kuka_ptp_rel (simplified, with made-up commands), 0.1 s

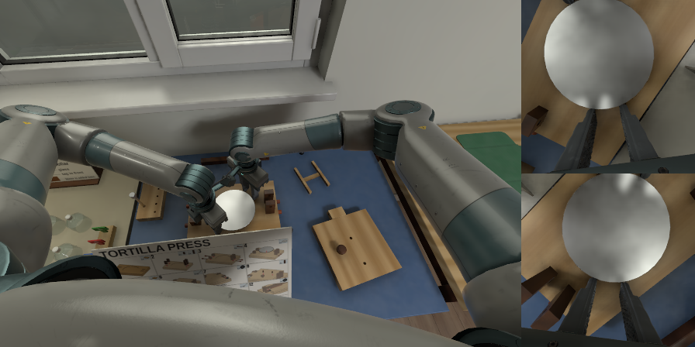R joints 73 1 -107 93 -110 76 132, 480 108 49, 3 -2 -100, 57 82 0, 36. L joints 65 45 -110 135 52 -79 62, 342 202 46, -2 2 -100, -58 -82 0, 36. Torso joints 765. Base. Head 9 57. Camera 125 14 736, 53 9 -84, 16 -99 0

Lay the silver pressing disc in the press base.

R: PTP_REL {A1 -0.05, A2 0.04, A3 -0.02, A4 -0.05, A5 -0.03, A6 -0.04, A7 -0.07}
R: GRIP(35.6)
L: PTP_REL {A1 -0.03, A2 -0.02, A3 0.01, A4 -0.12, A5 0.01, A6 0.07, A7 -0.08}
L: GRIP(35.6)
